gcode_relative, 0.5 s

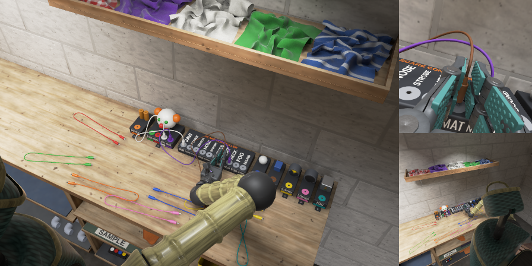R 897 -297 923, 99 -11 1, -11 -99 -1, 11. Camera -117 -545 2249, 63 22 -75, 33 -95 0

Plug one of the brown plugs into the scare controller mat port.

G91 G1 X0.0 Y-0.6 Z-5.9 A0.0 B0.0 C0.0 S0.0
